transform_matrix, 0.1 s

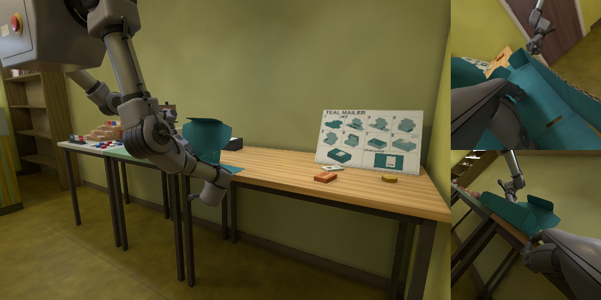R 432 -214 723, 56 37 -74, 62 41 67, 0, tips 33 78 95, 26 110 121, 5 40 64, -11 38 58, -27 37 55. L 566 78 795, 7 -2 -100, 1 100 -2, 96, tips 15 11 123, 26 -106 124, 5 -106 125, -16 -106 122, -40 -102 103. Base. Camera -335 -777 1110, 83 52 -21, 53 -85 -2
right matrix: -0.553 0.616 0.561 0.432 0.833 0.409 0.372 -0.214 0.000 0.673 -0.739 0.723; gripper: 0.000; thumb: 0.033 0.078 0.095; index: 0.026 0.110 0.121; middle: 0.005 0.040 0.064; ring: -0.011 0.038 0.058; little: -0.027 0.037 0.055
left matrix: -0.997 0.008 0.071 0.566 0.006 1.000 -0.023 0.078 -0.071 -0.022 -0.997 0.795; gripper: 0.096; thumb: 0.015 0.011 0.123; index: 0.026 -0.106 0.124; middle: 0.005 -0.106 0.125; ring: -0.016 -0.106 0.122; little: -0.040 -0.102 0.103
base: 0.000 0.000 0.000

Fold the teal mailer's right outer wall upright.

right matrix: -0.564 0.615 0.551 0.454 0.826 0.421 0.375 -0.214 -0.001 0.667 -0.745 0.732; index: 0.027 0.110 0.121
left matrix: -0.999 0.004 0.054 0.559 0.005 1.000 0.010 0.080 -0.054 0.010 -0.999 0.782; gripper: 0.087; thumb: 0.015 0.008 0.123; middle: 0.005 -0.100 0.128; little: -0.039 -0.101 0.103
